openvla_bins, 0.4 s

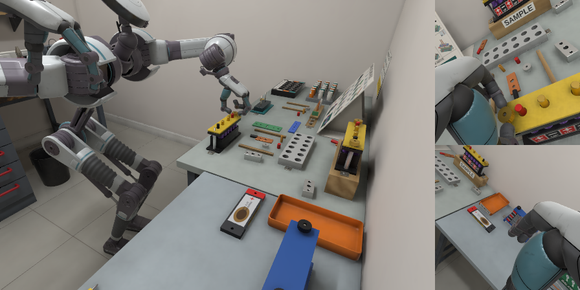R -303 -132 497, -1 87 49, 98 10 -16, 119, tips 21 -14 152, 30 130 154, 6 130 155. L 74 -131 1072, -3 87 49, -94 -19 29, 14, tips 24 -33 133, 26 -82 135, 9 -55 93. Base. Camera 1296, 2 -87 -49

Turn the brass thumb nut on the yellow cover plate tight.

128 128 128 128 128 128 255 128 128 128 128 128 128 128 128 128 126 128 129 130 42 78 31 128 128 128 128 126 129 128 128 128 128 128 128
